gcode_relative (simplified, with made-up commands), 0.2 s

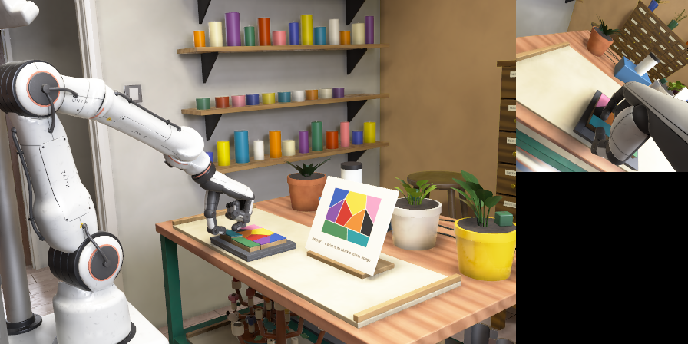R 478 127 44, 1 1 -100, 100 3 1, 9, tips 24 44 155, 25 86 157, 9 64 89, -15 60 80, -31 59 72. Base. Camera -204 -1054 483, 54 82 -20, 83 -56 -4

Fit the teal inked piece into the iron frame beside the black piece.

G91 G1 X0.3 Y0.2 Z3.5 A0.0 B0.0 C0.0 S11.4
M100 (thumb) -0.1 -1.1 0.0
M100 (index) -0.2 3.0 0.2
